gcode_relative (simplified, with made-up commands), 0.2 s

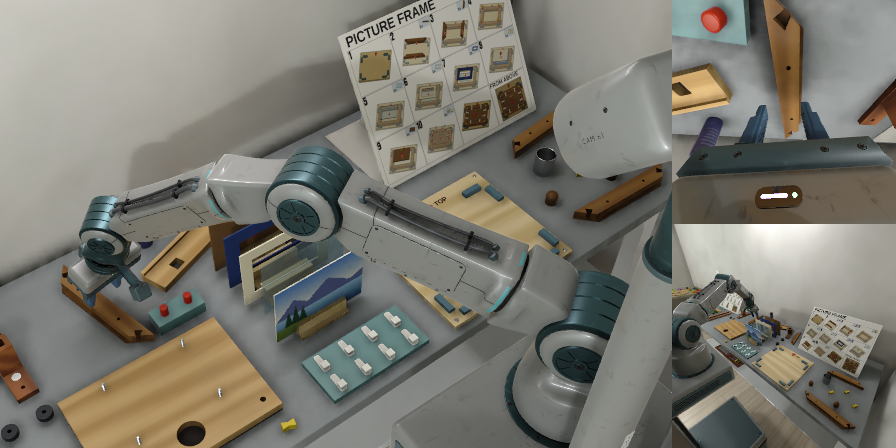R 692 410 52, 33 8 -94, -25 97 0, 44. Base. Camera -302 643 1224, 55 -40 -73, -58 -81 0

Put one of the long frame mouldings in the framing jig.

G91 G1 X-0.7 Y4.6 Z-15.7
